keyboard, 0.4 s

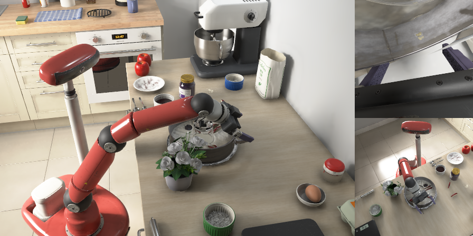R 237 731 981, 72 62 29, -21 -21 96, 110. Camera 1706, -1 58 82, 100 1 0

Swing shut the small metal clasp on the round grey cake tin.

> d1 f11 w19 k4 q5 j2
